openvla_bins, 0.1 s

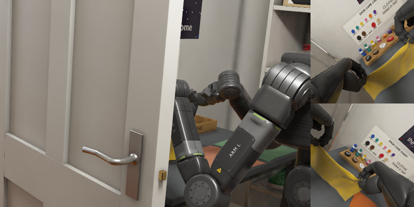R 84 70 1664, -31 89 34, -77 -44 46, 0, tips 17 45 122, 25 57 125, 5 53 124, -10 43 56, -22 42 51. L -52 87 1524, -26 88 40, 59 47 -66, 0, tips 16 -43 122, 24 -55 125, 6 -55 124, -10 -43 56, -22 -42 51. Base. Camera 537, 8 -98 -20

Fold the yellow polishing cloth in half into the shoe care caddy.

126 122 130 131 128 132 0 128 128 128 128 128 128 128 128 128 128 128 128 128 128 128 127 122 130 133 128 131 0 128 127 128 128 128 128 128 129 128 128 128 128 128 128 128 128 128 128
